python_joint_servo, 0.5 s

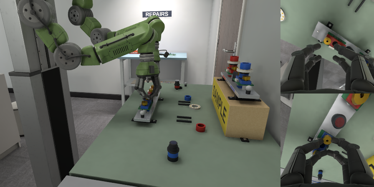R joints -24 0 18 92 120 138 115, 449 -66 85, 7 -11 -99, 82 57 0, 16, tips 17 -16 146, 18 17 146, -18 4 141, -18 -5 141. L joints -12 -22 60 69 128 143 -102, 422 107 120, -8 -5 -100, 51 -86 0, 33, tips 19 24 146, 18 -25 147, -18 -24 147, -18 24 146. Torso joints 819. Base. Camera 589 -826 366, -22 92 -33, 97 22 -2
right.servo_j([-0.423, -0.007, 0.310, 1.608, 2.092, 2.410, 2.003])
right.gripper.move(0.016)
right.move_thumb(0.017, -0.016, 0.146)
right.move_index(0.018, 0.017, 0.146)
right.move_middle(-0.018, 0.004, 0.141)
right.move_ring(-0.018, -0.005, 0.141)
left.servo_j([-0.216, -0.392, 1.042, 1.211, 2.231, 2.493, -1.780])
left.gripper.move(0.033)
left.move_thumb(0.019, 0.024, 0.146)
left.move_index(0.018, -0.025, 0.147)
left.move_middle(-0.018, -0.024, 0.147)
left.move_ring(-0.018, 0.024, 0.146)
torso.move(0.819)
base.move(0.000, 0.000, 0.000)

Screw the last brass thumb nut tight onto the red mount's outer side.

right.servo_j([-0.419, 0.014, 0.294, 1.606, 2.037, 2.491, 2.259])
right.gripper.move(0.000)
right.move_thumb(0.019, 0.017, 0.128)
right.move_index(0.016, -0.028, 0.116)
right.move_middle(-0.018, -0.026, 0.120)
right.move_ring(-0.018, 0.025, 0.120)
left.servo_j([-0.218, -0.390, 1.041, 1.209, 2.230, 2.493, -1.778])
